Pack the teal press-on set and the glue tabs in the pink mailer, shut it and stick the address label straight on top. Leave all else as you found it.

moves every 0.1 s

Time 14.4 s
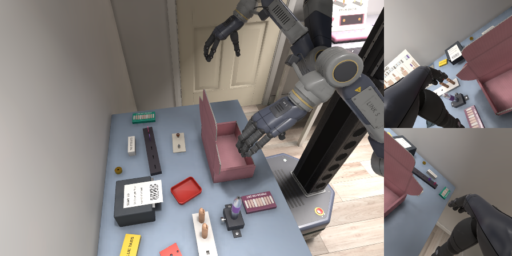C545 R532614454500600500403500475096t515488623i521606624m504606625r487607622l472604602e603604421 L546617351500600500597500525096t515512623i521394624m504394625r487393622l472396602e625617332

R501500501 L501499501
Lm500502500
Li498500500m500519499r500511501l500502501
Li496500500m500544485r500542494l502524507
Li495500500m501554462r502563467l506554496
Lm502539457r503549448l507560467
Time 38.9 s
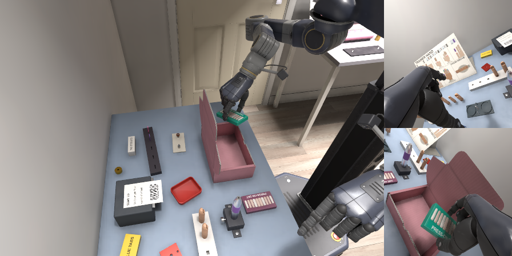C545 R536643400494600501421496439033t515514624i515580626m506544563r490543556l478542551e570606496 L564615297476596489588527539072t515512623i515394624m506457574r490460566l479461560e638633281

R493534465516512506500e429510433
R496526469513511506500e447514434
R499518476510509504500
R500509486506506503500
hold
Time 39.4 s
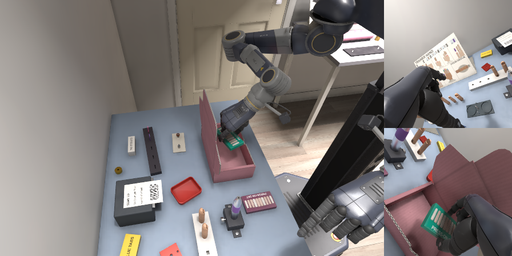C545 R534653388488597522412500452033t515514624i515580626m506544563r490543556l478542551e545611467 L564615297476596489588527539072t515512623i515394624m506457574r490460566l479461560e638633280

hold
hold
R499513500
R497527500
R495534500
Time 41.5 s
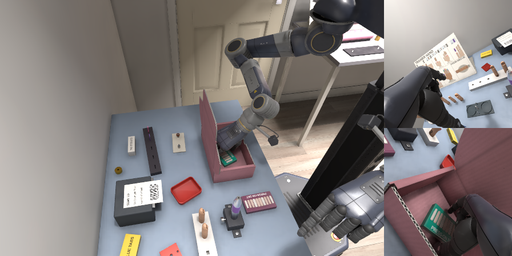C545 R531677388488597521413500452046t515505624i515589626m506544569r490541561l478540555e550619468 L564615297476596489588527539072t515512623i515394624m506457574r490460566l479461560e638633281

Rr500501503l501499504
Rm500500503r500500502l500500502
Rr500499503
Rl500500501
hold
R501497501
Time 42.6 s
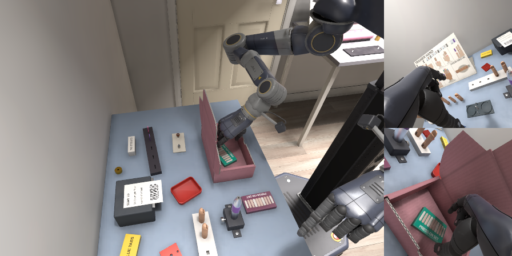C545 R534660389488597521413500451047t515505624i515589626m506544574r490540566l479539560e547613468 L564615297476596489588527539072t515512623i515394624m506457574r490460566l479461560e638633281

R510444505498494498500
R509443508496493498500e500478512
R506442509495494500500e501479515
R502444511493496502500e505482517
R498449512492498503500e508486518
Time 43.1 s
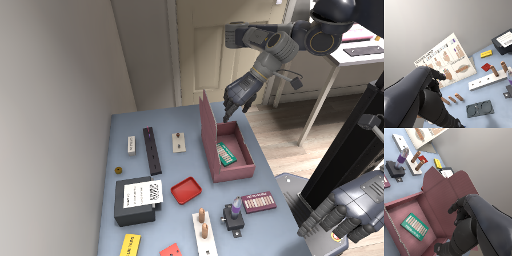C545 R537629392486598511419495442047t515505624i515589626m506544574r490540566l479539560e547602475 L564615297476596489588527539072t515512623i515394624m506457574r490460566l479461560e638633281

R495458512492500504500e510492517
R492466510492501504500e510496514
R487464512490503507500e513499516
R482458515488506510500e514500517
R476456516486508512500
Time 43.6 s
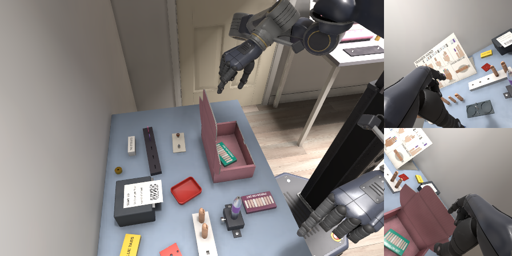C545 R530607398475597494418475448047t515505624i515589626m506544574r490540566l479539560e554600484 L564615297476596489588527539072t515512623i515394624m506457574r490460566l479461560e638633281

R473459516486508513500
R477468513489507511500
R483479509492506508500
R491489504495503505500
R498496501498501502500
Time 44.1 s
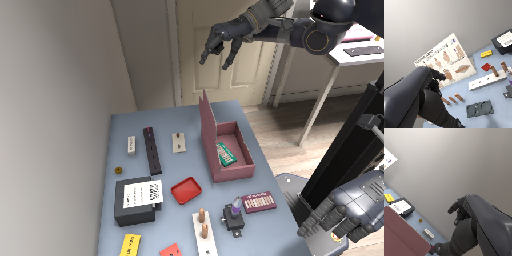C545 R519591404457588481419453464047t515505624i515589626m506544574r490540566l479539560e558603488 L564615297476596489588527539072t515512623i515394624m506457574r490460566l479461560e638633281

hold
R502500500
hold
hold
B503501495
B513502482
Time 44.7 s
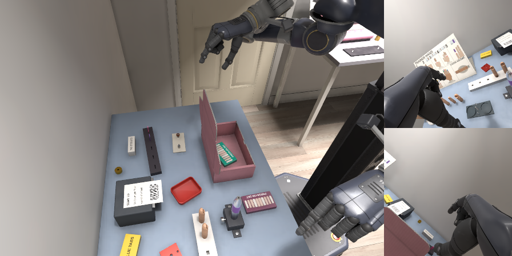C545 R519591405456588481419453465047t515505624i515589626m506544574r490540566l479539560e558604488 L563615298475596489589527538072t515512623i515394624m506457574r490460566l479461560e637633280

B527504464
B539505450
B545506442
B545506441
B540505447
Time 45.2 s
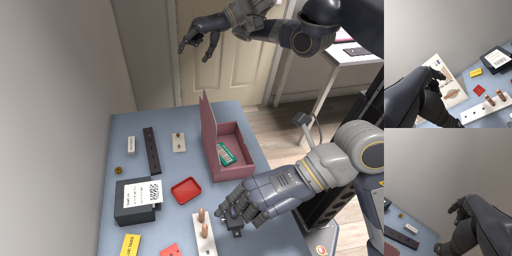C545 R502592419454588490414453482047t515505624i515589626m506544574r490540566l479539560e559604493 L524616305474597495595526519072t515512623i515394624m506457574r490460566l479461560e598633275

B529504460
B516502478
hold
hold
hold
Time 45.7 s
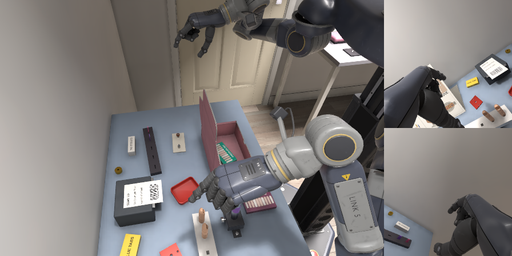C545 R501591425453588493413453487047t515505624i515589626m506544574r490540566l479539560e560604495 L516614310473596496595527514072t515512623i515394624m506457574r490460566l479461560e582633274

hold
hold
hold
hold
hold
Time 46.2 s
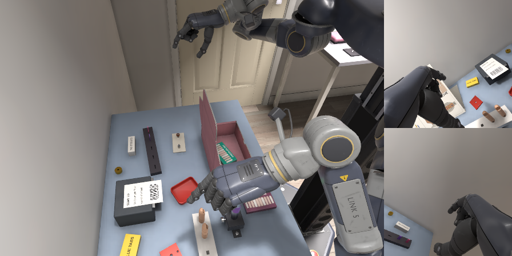C545 R499592424453588493413453487047t515505624i515589626m506544574r490540566l479539560e560604495 L515615310474596496595527514072t515512623i515394624m506457574r490460566l479461560e582633275

R502499500 L489509499499501499500t500496501i500504501
L473520498497502498500t500488502i500511502
L459528498496504497500t500489501i500513501
L451532498495505497500t500494501i500506501
L448534498494505496500t500489501i500511501m500500498r500499499l500500499e487497505
